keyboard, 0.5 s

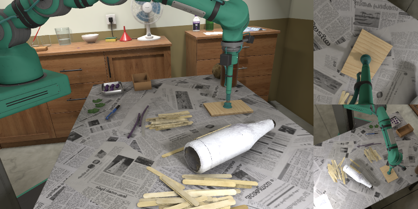R 237 364 763, 0 100 0, 69 0 -73, 0. Camera 1122, -2 41 91, 100 6 0

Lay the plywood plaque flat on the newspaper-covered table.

> a10 r37 s6
